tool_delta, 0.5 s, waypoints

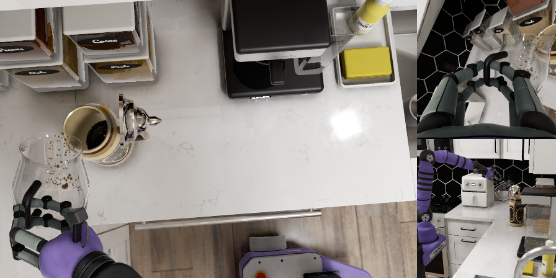R -281 717 -31, -77 44 46, 62 67 40, 7, tips 19 -10 146, 18 13 146, -18 12 146, -18 -11 146. Camera 1062, 1 99 13, 100 -1 0

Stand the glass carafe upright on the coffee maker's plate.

R496525462539465466493t500527485i500459470m500462475r500536476
